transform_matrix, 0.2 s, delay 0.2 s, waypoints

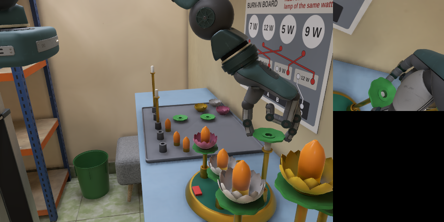R 618 -336 978, 0 0 -100, 85 -53 0, 33, tips 14 14 124, 16 79 125, 7 44 66. Base. Camera 371 -736 1193, 12 92 -36, 99 -15 -3
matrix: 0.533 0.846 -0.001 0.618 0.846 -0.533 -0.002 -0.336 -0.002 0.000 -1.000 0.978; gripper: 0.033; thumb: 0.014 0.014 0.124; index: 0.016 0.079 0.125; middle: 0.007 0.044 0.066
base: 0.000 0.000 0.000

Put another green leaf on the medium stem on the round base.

matrix: 0.523 0.852 0.000 0.618 0.852 -0.523 -0.004 -0.337 -0.003 0.002 -1.000 0.963; gripper: 0.018; thumb: 0.014 0.019 0.123; index: 0.015 0.075 0.125; middle: 0.007 0.044 0.067
base: 0.001 0.000 0.001
